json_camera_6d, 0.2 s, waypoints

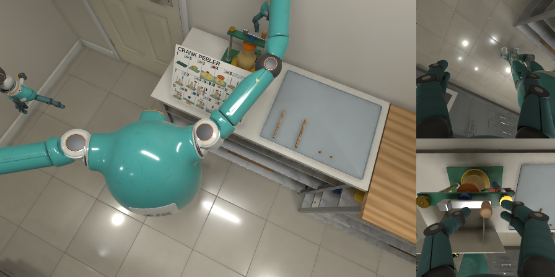R 253 -477 1016, -1 32 95, 92 37 -12, 54, tips 0 -36 146, 12 35 146, -12 35 147. L -679 -128 936, 0 30 95, 100 -8 3, 126, tips 0 75 145, 12 -74 147, -12 -74 147. Base. Camera 1131, 0 -30 -95
{"right": {"position": [0.253, -0.477, 1.016], "rotation": [0.383, -0.875, 0.297, 0.924, 0.365, -0.115], "gripper": 0.054, "thumb": [0.000, -0.036, 0.146], "index": [0.012, 0.035, 0.146], "middle": [-0.012, 0.035, 0.147]}, "left": {"position": [-0.679, -0.128, 0.936], "rotation": [-0.089, -0.949, 0.301, 0.996, -0.084, 0.027], "gripper": 0.126, "thumb": [0.000, 0.075, 0.145], "index": [0.012, -0.074, 0.147], "middle": [-0.012, -0.074, 0.147]}, "base": [0.000, 0.000, 0.000]}

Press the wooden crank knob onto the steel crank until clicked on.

{"right": {"position": [0.253, -0.482, 0.999], "rotation": [0.391, -0.871, 0.298, 0.920, 0.373, -0.118], "gripper": 0.054, "thumb": [0.000, -0.036, 0.145], "index": [0.012, 0.035, 0.146], "middle": [-0.012, 0.036, 0.146]}, "left": {"position": [-0.679, -0.128, 0.935], "rotation": [-0.089, -0.951, 0.296, 0.996, -0.084, 0.027], "gripper": 0.126, "thumb": [0.000, 0.075, 0.145], "index": [0.012, -0.074, 0.147], "middle": [-0.012, -0.074, 0.147]}, "base": [0.000, 0.000, 0.000]}
